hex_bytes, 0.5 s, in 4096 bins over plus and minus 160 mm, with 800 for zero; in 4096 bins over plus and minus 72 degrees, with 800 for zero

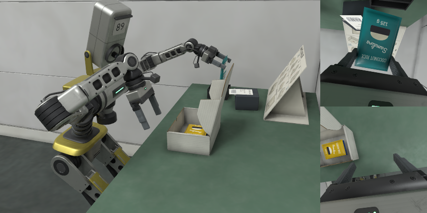R -47 476 1030, 36 93 -12, -32 0 -95, 110. L 324 467 1656, 84 41 -37, 44 -9 89, 87. Base. Camera 661, -1 39 92, 100 4 0

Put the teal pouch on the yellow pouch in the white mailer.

8008008008008008000077A824D5BA9CEA9CB4D406800800800
